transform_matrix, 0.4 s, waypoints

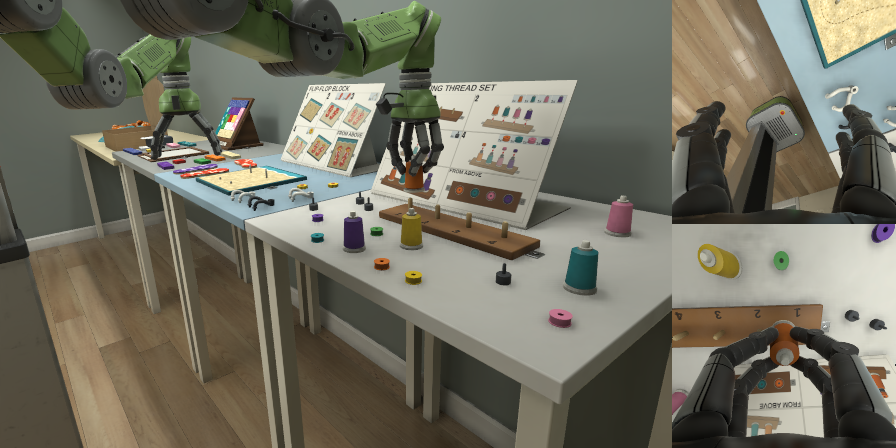R 588 -96 116, -1 -1 -100, 4 100 -1, 12, tips 19 -13 146, 18 15 146, -18 13 146, -18 -12 146. L 319 406 135, 0 0 -100, 86 -52 0, 126, tips 18 74 147, 18 -74 147, -18 -74 147, -18 74 147. Base. Camera -75 -685 297, 58 75 -32, 78 -63 -5
right matrix: -0.999 0.045 -0.008 0.588 0.045 0.999 -0.007 -0.096 0.008 -0.007 -1.000 0.116; gripper: 0.012; thumb: 0.019 -0.013 0.146; index: 0.018 0.015 0.146; middle: -0.018 0.013 0.146; ring: -0.018 -0.012 0.146
left matrix: 0.517 0.856 -0.002 0.319 0.856 -0.517 0.002 0.406 0.000 -0.002 -1.000 0.135; gripper: 0.126; thumb: 0.018 0.074 0.147; index: 0.018 -0.074 0.147; middle: -0.018 -0.074 0.147; ring: -0.018 0.074 0.147
base: 0.000 0.000 0.000

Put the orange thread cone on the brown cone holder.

right matrix: -0.999 0.044 0.000 0.603 0.044 0.999 -0.001 -0.070 0.000 -0.001 -1.000 0.095; gripper: 0.000; thumb: 0.018 -0.007 0.144; index: 0.019 0.003 0.141; middle: -0.017 0.007 0.143; ring: -0.017 -0.006 0.143
left matrix: 0.517 0.856 -0.003 0.319 0.856 -0.517 0.002 0.406 0.000 -0.003 -1.000 0.135
